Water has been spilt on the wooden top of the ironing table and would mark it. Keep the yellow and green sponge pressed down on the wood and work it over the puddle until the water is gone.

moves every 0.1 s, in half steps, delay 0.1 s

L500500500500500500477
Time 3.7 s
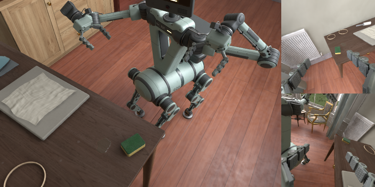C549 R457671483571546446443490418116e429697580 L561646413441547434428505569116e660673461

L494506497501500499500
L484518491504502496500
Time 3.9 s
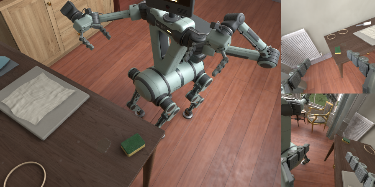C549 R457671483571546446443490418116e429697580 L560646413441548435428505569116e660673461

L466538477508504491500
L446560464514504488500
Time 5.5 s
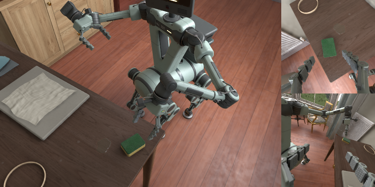C549 R456671483571546446443490418116e429697580 L505706377465590474441500580093e599691413

L490520491503500497500
hold
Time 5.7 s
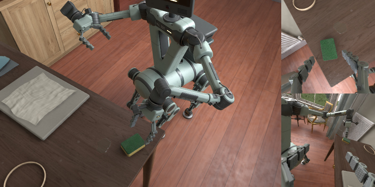C549 R456671483571546446443490418116e429697580 L504709376467591476441500581093e597692412

hold
hold
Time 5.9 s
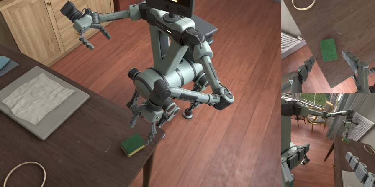C549 R457671483571546446443490418116e429697580 L504709376467591476441500581093e597692412

L500500500
L500502500
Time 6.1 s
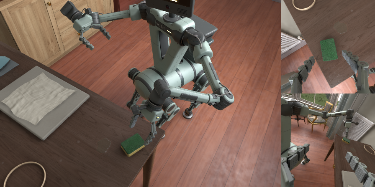C549 R457671483571546446443490418116e429697580 L504709376466591475441500580093e597692412

L496510499
L491522495500502500500
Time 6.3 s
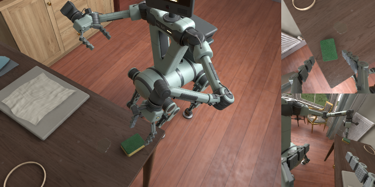C549 R457671483571546446443490418116e429697580 L504710376466591475441500580093e597693412

L485534489
L483542489
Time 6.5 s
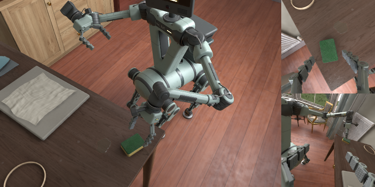C549 R457671483571546446443490418116e429697580 L502713375466591476441500581093e596694413

L484542491
L485534492
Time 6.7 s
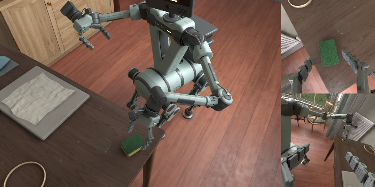C549 R457671483571546446443490418116e429697580 L500718374466591476441500581093e595695413

L491522495
L496514496
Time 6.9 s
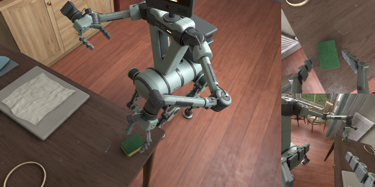C549 R457671483571546446443490418116e429697580 L499721373466591476441500581093e595696413

hold
hold
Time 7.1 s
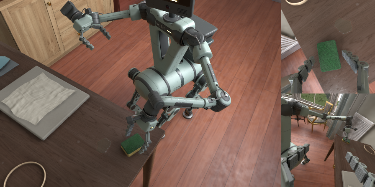C549 R457671483571546446443490418116e429697580 L499722373466591476441500581093e595697413

L500498500500500500460
L500500500500500500460
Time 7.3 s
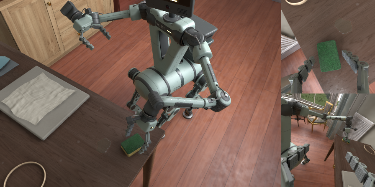C549 R457671483571546446443490418116e429697580 L499721373466591476441500581093e595697413

L500500500500500500460
hold
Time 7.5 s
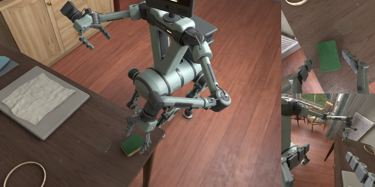C549 R457671483571546446443490418116e429697580 L499722373466591476441500581090e595697413

L500500500500500500460
L500500500500500500460
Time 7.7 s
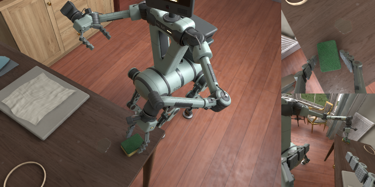C549 R457671483571546446443490418116e429697580 L499722373466591476441500581066e595697413

hold
hold
